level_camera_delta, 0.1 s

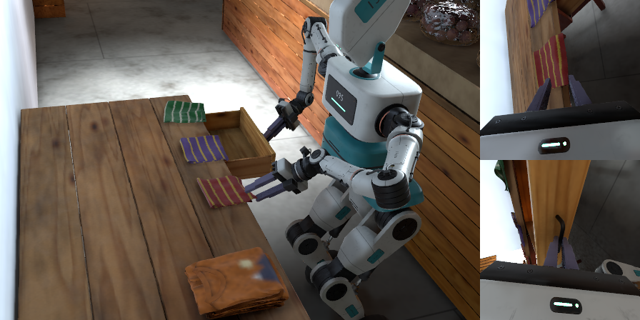R 172 1149 2005, -64 46 -61, 47 87 16, 10. L 104 1038 1454, -74 64 20, 67 71 22, 46. Base. Camera 1864, 3 53 85, 100 -6 0

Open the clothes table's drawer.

R507500503500500499490 L500500500 B500500500
